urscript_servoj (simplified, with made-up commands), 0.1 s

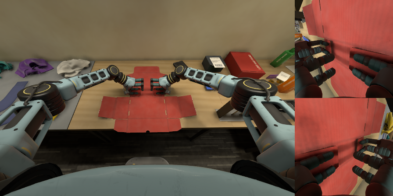R joints 72 28 -99 61 133 -49 -82, 558 -43 27, 0 71 -71, 0 71 71, 38, tips 19 -27 112, 19 27 111, -19 27 111, -19 -27 111. L joints 70 26 -94 60 129 -51 -80, 559 32 28, 0 -71 -70, 0 70 -71, 36, tips 19 26 111, 19 -26 110, -19 -26 110, -19 27 111. Torso joints 698. Base. Head -1 56. Camera 125 -1 585, 55 -1 -83, -1 -100 0
right: servoj([1.2637, 0.4831, -1.7315, 1.0634, 2.3277, -0.8598, -1.4243])
right: rq_move(169)
right: set_thumb([0.019, -0.027, 0.112])
right: set_index([0.019, 0.027, 0.111])
right: set_middle([-0.019, 0.027, 0.111])
right: set_ring([-0.019, -0.027, 0.111])
left: servoj([1.2160, 0.4586, -1.6432, 1.0439, 2.2431, -0.8835, -1.3936])
left: rq_move(172)
left: set_thumb([0.019, 0.026, 0.111])
left: set_index([0.019, -0.026, 0.110])
left: set_middle([-0.019, -0.026, 0.110])
left: set_ring([-0.019, 0.027, 0.111])
set_torso([0.698])
set_base([0.000, 0.000, 0.0000])
set_head([-0.0141, 0.9802])

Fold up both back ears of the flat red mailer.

right: servoj([1.2598, 0.4803, -1.7293, 1.0581, 2.3270, -0.8578, -1.4268])
right: rq_move(168)
right: set_thumb([0.019, -0.029, 0.112])
right: set_ring([-0.019, -0.028, 0.112])
left: servoj([1.2154, 0.4577, -1.6432, 1.0419, 2.2427, -0.8821, -1.3942])
left: set_ring([-0.019, 0.028, 0.112])
